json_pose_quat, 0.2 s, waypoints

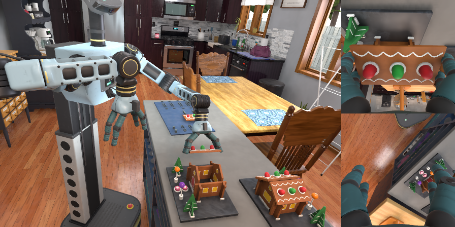R 332 -291 290, 0 0 -100, 36 93 0, 112, tips 19 -66 131, 19 66 131, -19 66 131, -19 -66 131. L 575 -56 118, 23 -47 -85, 88 47 -1, 112, tips 18 77 124, 19 -78 123, -19 -78 123, -19 77 124. Base. Camera 611 -831 653, -22 87 -43, 96 28 8
{"right": {"position": [0.332, -0.291, 0.290], "rotation": [0.001, -0.181, -0.983, 0.001], "gripper": 0.112, "thumb": [0.019, -0.066, 0.131], "index": [0.019, 0.066, 0.131], "middle": [-0.019, 0.066, 0.131], "ring": [-0.019, -0.066, 0.131]}, "left": {"position": [0.575, -0.056, 0.118], "rotation": [0.230, 0.496, 0.824, -0.146], "gripper": 0.112, "thumb": [0.018, 0.077, 0.124], "index": [0.019, -0.078, 0.123], "middle": [-0.019, -0.078, 0.123], "ring": [-0.019, 0.077, 0.124]}, "base": [0.000, 0.000, 0.000]}

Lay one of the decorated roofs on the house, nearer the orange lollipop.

{"right": {"rotation": [0.001, -0.181, -0.983, 0.000]}, "left": {"position": [0.588, -0.100, 0.123], "rotation": [0.251, 0.494, 0.818, -0.153], "thumb": [0.018, 0.064, 0.129], "index": [0.019, -0.056, 0.132], "middle": [-0.019, -0.056, 0.132], "ring": [-0.019, 0.056, 0.132]}}
